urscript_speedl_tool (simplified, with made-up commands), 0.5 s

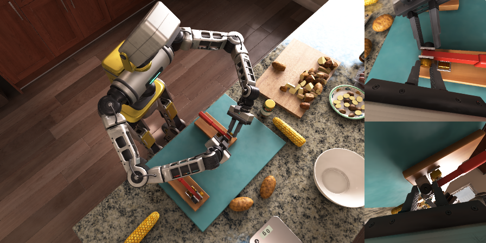R 147 1118 442, 36 68 64, -65 -32 69, 33. L 191 1119 486, -36 67 -65, -65 32 69, 23. Base. Camera 1191, -4 90 44, 100 4 0

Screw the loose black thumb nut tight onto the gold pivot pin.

right: speedl(in_tool([-0.001, 0.005, 0.001, 0.94, 0.01, -0.94]), a=5)
right: rq_move(179)
left: speedl(in_tool([0.001, -0.001, 0.000, -1.07, -0.01, -1.06]), a=5)
left: rq_move(254)
set_base([0.000, 0.000, 0.000])
